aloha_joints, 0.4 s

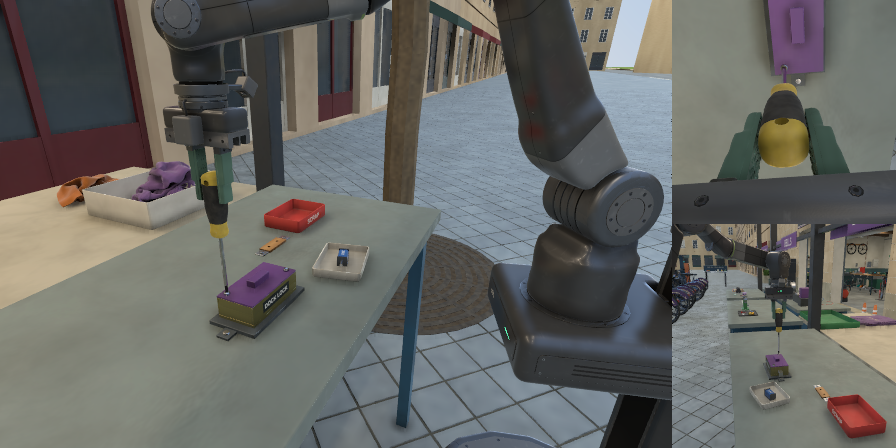R joints -19 40 60 0 79 -56, 636 130 227, 0 0 -100, -97 26 0, 31. Torso joints 478. Base. Camera 364 643 404, 16 -91 -38, -99 -17 0
[-0.331, 0.705, 1.056, 0.002, 1.377, -0.979, 0.28, 0.478, 0.000, 0.000, 0.000]

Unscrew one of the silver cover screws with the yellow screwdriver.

[-0.332, 0.706, 1.060, 0.002, 1.377, -1.884, 0.00, 0.478, 0.000, 0.000, 0.000]
